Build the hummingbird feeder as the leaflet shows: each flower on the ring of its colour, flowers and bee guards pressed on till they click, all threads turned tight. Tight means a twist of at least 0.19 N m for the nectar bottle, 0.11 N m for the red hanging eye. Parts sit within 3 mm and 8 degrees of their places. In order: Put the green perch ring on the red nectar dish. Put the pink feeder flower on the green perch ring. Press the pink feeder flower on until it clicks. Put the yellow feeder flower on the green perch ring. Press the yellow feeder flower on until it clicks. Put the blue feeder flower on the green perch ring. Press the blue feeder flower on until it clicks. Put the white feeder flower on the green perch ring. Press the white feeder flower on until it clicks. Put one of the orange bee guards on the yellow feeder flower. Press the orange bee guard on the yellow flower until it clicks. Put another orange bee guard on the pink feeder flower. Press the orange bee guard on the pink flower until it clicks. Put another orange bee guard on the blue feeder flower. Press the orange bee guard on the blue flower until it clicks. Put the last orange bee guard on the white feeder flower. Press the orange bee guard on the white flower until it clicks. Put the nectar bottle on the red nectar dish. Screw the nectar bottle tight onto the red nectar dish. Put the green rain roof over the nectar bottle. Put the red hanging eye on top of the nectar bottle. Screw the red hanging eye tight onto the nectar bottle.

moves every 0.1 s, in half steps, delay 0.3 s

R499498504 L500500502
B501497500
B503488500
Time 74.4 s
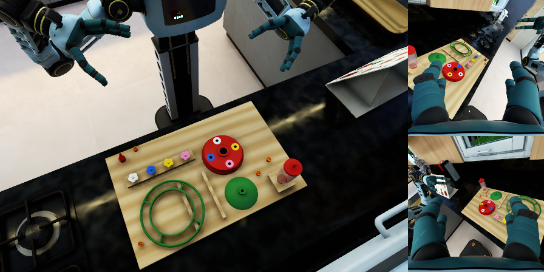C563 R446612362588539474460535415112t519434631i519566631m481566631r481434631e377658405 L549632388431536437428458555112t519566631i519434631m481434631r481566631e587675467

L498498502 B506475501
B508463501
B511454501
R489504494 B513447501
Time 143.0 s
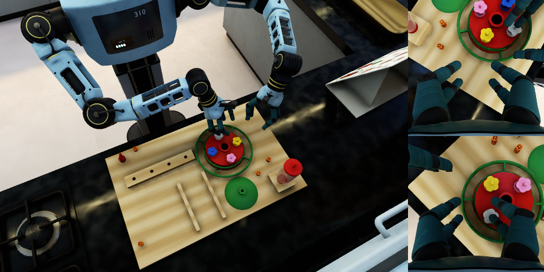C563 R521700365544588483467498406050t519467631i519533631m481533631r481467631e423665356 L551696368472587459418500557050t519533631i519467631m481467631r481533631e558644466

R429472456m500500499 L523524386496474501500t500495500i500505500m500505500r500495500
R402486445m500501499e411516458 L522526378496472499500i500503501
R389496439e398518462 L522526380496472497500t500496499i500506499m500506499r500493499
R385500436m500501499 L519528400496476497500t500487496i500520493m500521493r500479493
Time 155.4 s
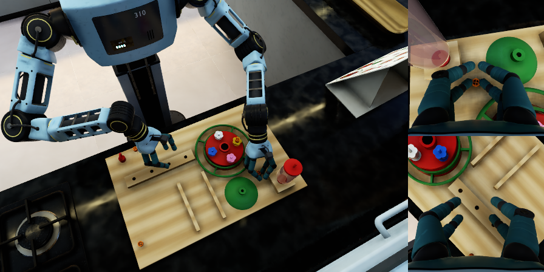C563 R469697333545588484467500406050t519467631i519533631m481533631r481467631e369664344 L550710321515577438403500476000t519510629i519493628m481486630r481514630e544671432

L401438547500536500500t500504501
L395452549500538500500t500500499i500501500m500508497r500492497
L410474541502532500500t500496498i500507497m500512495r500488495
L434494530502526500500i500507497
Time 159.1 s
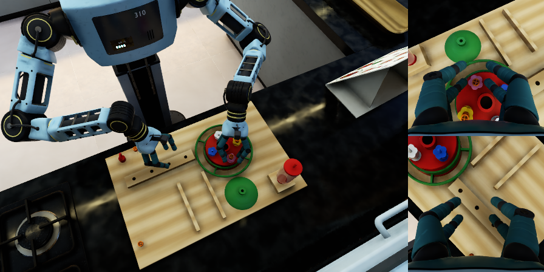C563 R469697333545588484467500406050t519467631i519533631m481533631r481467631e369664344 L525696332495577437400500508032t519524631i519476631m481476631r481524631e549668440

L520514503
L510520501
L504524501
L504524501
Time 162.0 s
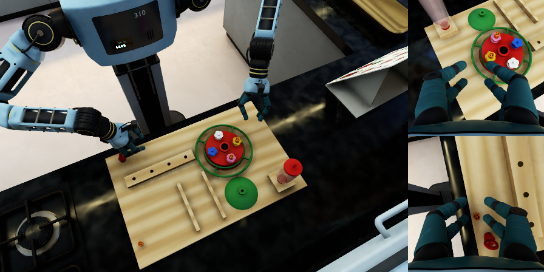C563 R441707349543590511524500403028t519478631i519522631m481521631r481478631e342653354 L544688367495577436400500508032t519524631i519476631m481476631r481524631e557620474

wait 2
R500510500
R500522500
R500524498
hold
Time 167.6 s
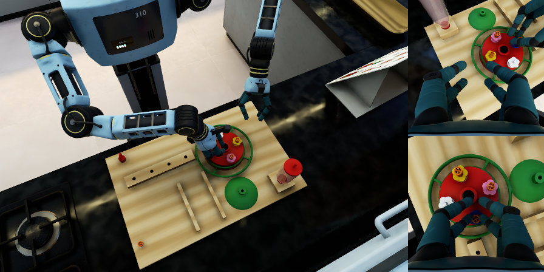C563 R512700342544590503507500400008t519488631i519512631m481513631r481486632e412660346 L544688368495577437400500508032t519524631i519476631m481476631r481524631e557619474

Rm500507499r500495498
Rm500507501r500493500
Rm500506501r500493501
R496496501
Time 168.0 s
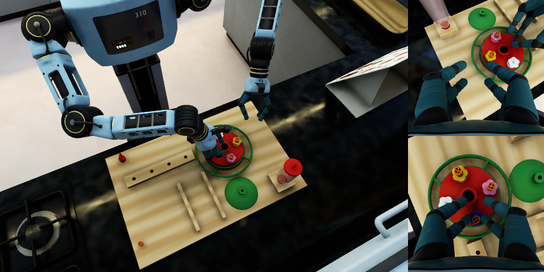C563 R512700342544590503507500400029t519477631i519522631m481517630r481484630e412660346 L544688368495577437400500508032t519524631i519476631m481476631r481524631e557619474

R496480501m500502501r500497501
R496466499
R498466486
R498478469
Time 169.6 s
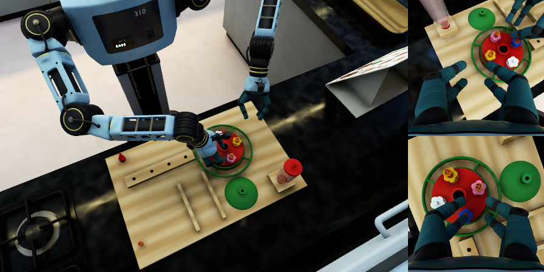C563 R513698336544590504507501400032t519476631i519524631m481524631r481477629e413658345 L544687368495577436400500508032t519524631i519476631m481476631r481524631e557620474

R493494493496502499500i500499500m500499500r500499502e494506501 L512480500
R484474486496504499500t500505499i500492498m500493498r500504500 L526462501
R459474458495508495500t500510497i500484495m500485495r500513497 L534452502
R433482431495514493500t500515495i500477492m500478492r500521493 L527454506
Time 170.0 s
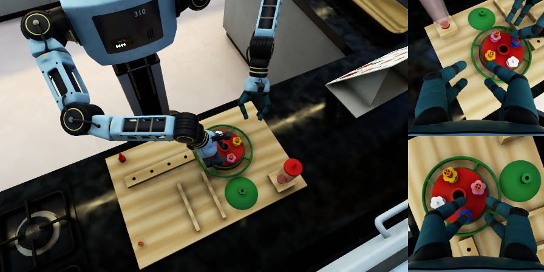C563 R513698335543590505507502400032t519476631i519524631m481524631r481476630e414658345 L544688368495577436400500508032t519524631i519476631m481476631r481524631e557620474

R411500410497520494500t500498501i500504501m500504501r500499501 L515466506
R404510399499522494500 L509478505
R405514393499522494500t500491503
R406518391499522494500m500507502
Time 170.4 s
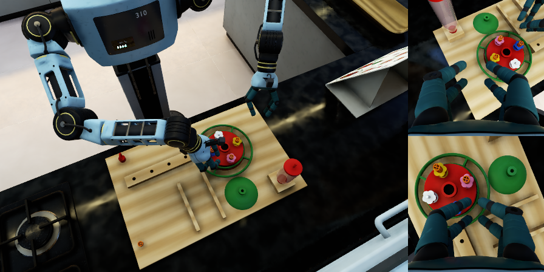C563 R506695327545589500501500400004t519487628i519508627m481508626r481489627e408658343 L550681368495577437400500508032t519524631i519476631m481476631r481524631e555613475

R406518391499522494500
R404516390499524494500
R402516390499524496500e445504501
R402516390499524496500
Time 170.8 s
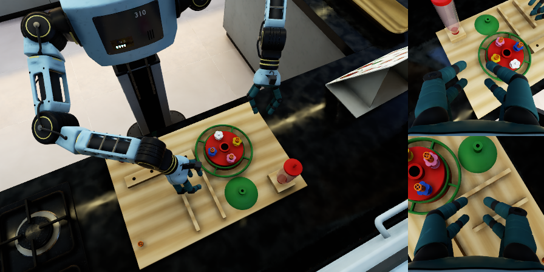C563 R491697310548587494489499401026t519478631i519521631m481521631r481479631e394659340 L551679368495577437400500508032t519524631i519476631m481476631r481524631e554612476

R404516390499522496500
R404518390499522494500
R405518393497524494500
R407518395497524494500
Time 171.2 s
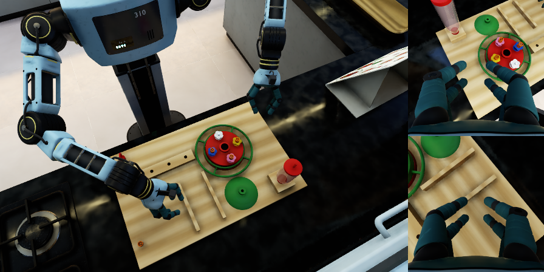C563 R475700291550586487476500403027t519478631i519521631m481522631r481478631e384660340 L551679369495577437400500508032t519524631i519476631m481476631r481524631e554611476

R421520411497520496500
R440520434498516498500
R463516461498510498500
R481510479
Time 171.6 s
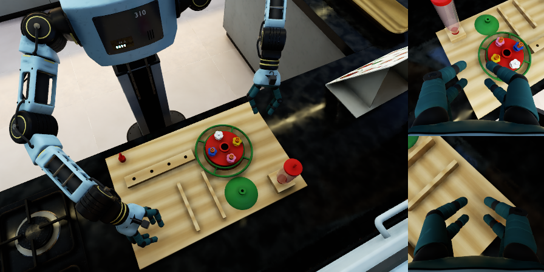C563 R462703275550584481465500406027t519478631i519521631m481522631r481478631e379659340 L551679368495577437400500508032t519524631i519476631m481476631r481524631e554611476

R491504493
R494502497
hold
hold
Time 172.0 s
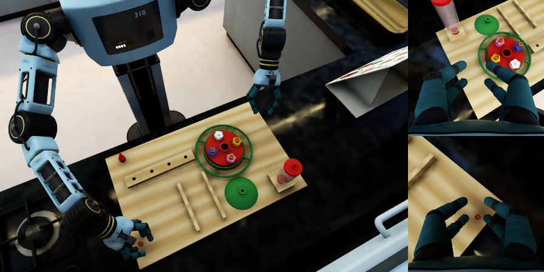C563 R454706266550583477458500409027t519478631i519522631m481522631r481478631e379658339 L551679368495577437400500508032t519524631i519476631m481476631r481524631e554611476

hold
R500510502
R498520500
R498522500
R498514500
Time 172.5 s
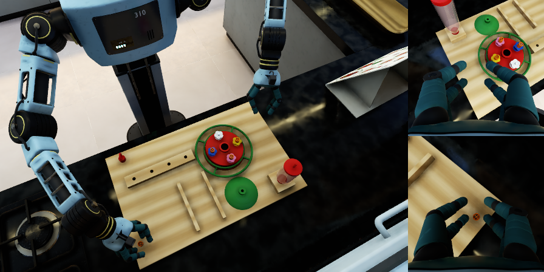C563 R453706265550583477458500409027t519478631i519522631m481522631r481478631e379658339 L551679368495577437400500508032t519524631i519476631m481476631r481524631e554611476

hold
R498502502
hold
hold
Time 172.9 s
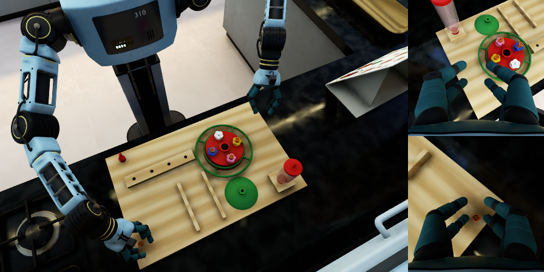C563 R453709265550583477458500409027t519478631i519522631m481522631r481478631e380659340 L551679368495577437400500508032t519524631i519476631m481476631r481524631e554611476

hold
R498500502t500505500i500496500m500495500r500505500
R498502502
Rt500505500i500496500r500505500
Rt500505500i500496500m500495500r500505500
Rt500505500i500496500m500495500r500505500
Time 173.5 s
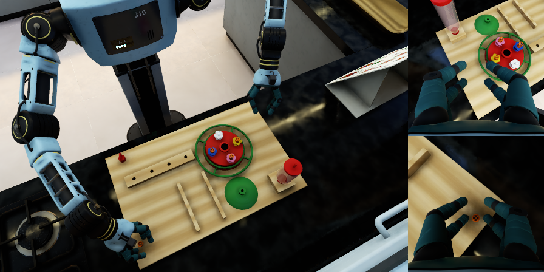C563 R453710265550583477458500409026t519479631i519521631m481521631r481479631e380659340 L551679368495577437400500508032t519524631i519476631m481476631r481524631e554611476

Ri500496500
Rt500501499i500498499m500498499r500503499
R499496504t500503498i500494498m500493497r500507497
R512480520500496500500t500506497i500490496m500489495r500512495
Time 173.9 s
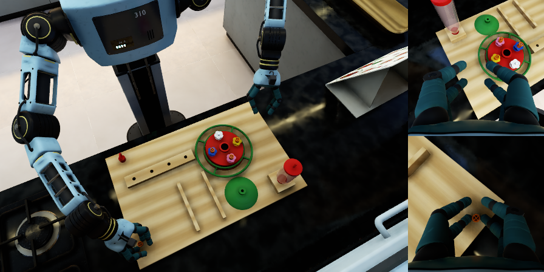C563 R453710265550583477458500409014t519486631i519516631m481515631r481485631e380659340 L551679368495577437400500508032t519524631i519476631m481476631r481524631e554611476

R525464542500492500500m500488495r500512495
R545454571500486500500
R560454593500482500500
R568458608500478500500
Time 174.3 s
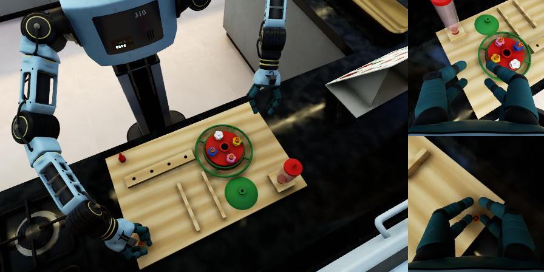C563 R454710266550583477459500409004t519490629i519510629m481514630r481486631e380659340 L551679368495577437400500508032t519524631i519476631m481476631r481524631e554611476

R574460615500478500500
R576460615502478500500e514510504
R576460615502476498500
R578464615502476498500
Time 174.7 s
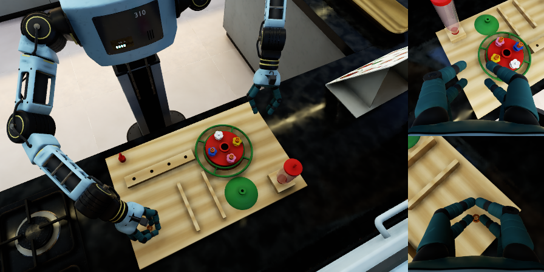C563 R463702278552583481467499406000t519492628i519506628m481514630r481487630e377659340 L551679368495577437400500508032t519524631i519476631m481476631r481524631e554611476

R575468617500476500500
R577474619500476500500
R577478617500478500500
R577486619502478498500
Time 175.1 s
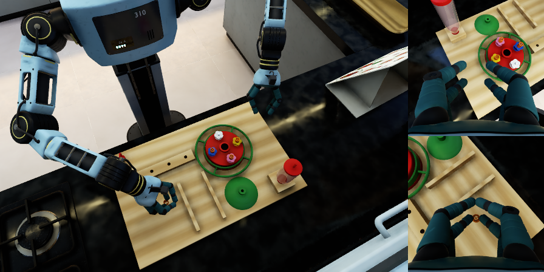C563 R475696297554583488479500402000t519492628i519506628m481514630r481487630e379661340 L551679368495577437400500508032t519524631i519476631m481476631r481524631e554612476

R577490617502478498500
R577496617502478498500
R577500617500476500500
R575504617500476500500
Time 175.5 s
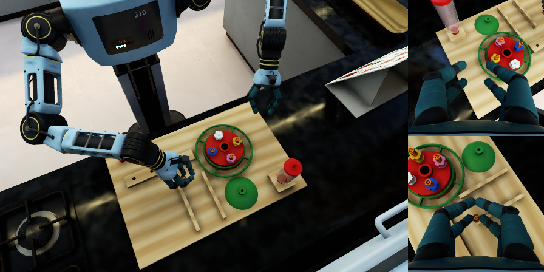C563 R489693316555584495491499400000t519492628i519506628m481514630r481487630e386661340 L551679369495577437400500508032t519524631i519476631m481476631r481524631e554612476

R575506617500478500500e575512524
R575508617500478498500
R572508612500480498500
R558512592500482498500
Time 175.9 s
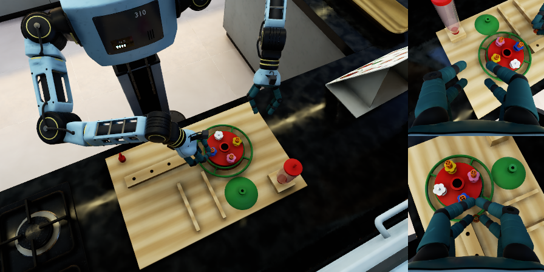C563 R502693336555584502504500400000t519492628i519506628m481514630r481487630e397662342 L551679369495577437400500508032t519524631i519476631m481476631r481524631e554612476

R540518566500486500500
R521516539
R509512521
hold
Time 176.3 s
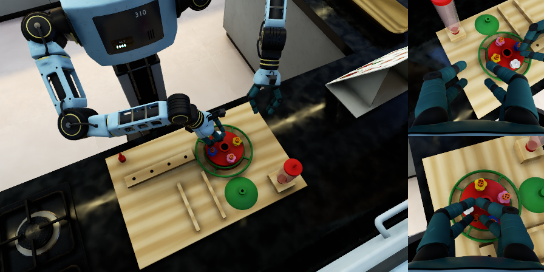C563 R515694354554584508516500401000t519492628i519506628m481514630r481487630e409664347 L551679369495577437400500508032t519524631i519476631m481476631r481524631e554612476

R499502506
hold
hold
hold
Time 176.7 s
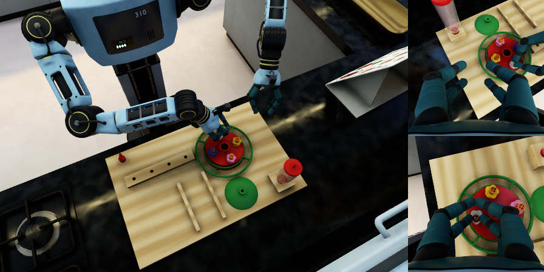C563 R518697359554584511519500402000t519492628i519506628m481514630r481487630e413664348 L551679369495577437400500508032t519524631i519476631m481476631r481524631e555612476

hold
R498500498
R498504498
R498512498
R498516500
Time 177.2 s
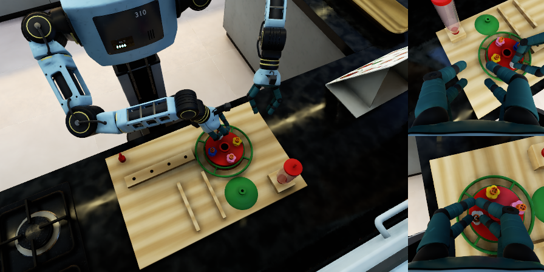C563 R518697359554584511519500402000t519492628i519506628m481514630r481487630e413664349 L551679369495577437400500508032t519524631i519476631m481476631r481524631e555612476

hold
R496506501
hold
hold
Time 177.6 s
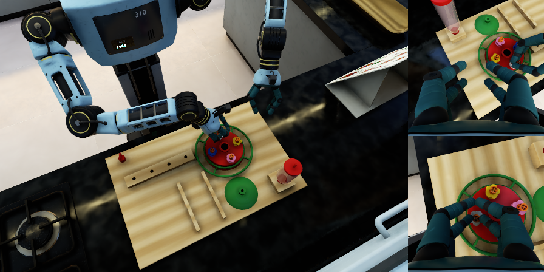C563 R518699359554584511519500402000t519492628i519506628m481514630r481487630e413665349 L551679369495577437400500508032t519524631i519476631m481476631r481524631e555612476

R498500502
hold
Rt500499500i500500499m500491496r500509496
Rt500493502i500507502m500498499r500501499
Rt500486502i500515503m500507500r500492500
Rt500485503i500517504m500510501r500489501 L498498502
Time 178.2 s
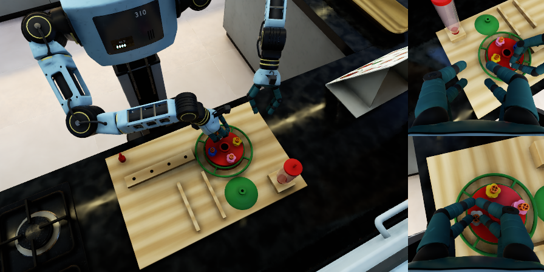C563 R518700359554584511519500402000t519492628i519506628m481514630r481487630e412665349 L551679369495577437400500508032t519524631i519476631m481476631r481524631e555612476

Rt500490501m500510501r500489501
Rm500506501r500494501
Rr500498500
Ri500501500
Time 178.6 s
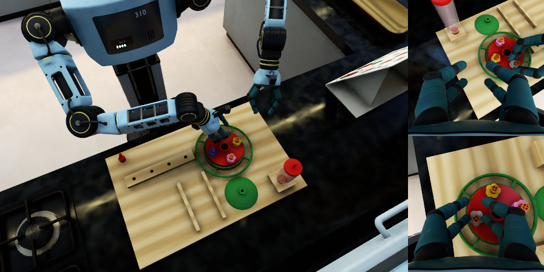C563 R518700359554584511519500402025t519478631i519520631m481520631r481480631e412665349 L551679369495577437400500508032t519524631i519476631m481476631r481524631e555612476

R498488500
R498470500
R495462509
R491470525
R487488535
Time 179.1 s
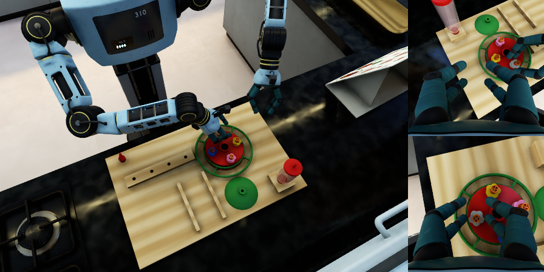C563 R518699359554584511519500402032t519476631i519524631m481524631r481476631e413665349 L551679369495577437400500508032t519524631i519476631m481476631r481524631e554612476

R489500535
R490512527
R494518517
R495522509
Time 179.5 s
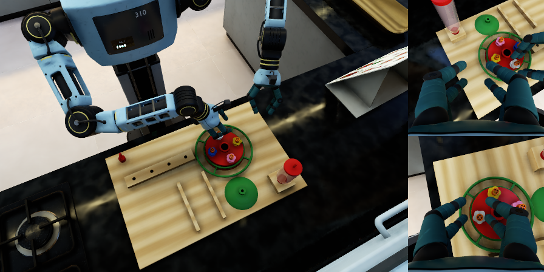C563 R518695361554584510519500402032t519476631i519524631m481524631r481476631e413664348 L551679369495577437400500508032t519524631i519476631m481476631r481524631e554612476

R497524506e499516510
R497524506
Rm500499500
Rm500498501
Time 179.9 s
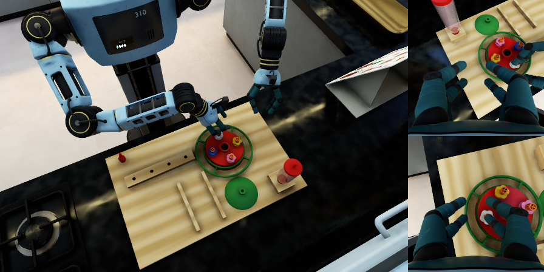C563 R517697365554583510519499402032t519476631i519524631m481525631r481476631e412665349 L551679369495577437400500508032t519524631i519476631m481476631r481524631e554612476

R498520502
Rm500497502
Rm500497502
Rm500497502
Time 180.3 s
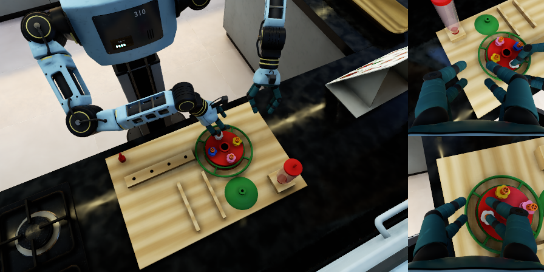C563 R517697366555583509520498402032t519476631i519524631m481526630r481476631e412666349 L551679369495577436400500508032t519524631i519476631m481476631r481524631e555612476

Rm500497502
Rm500496502
hold
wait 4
Rm500496502
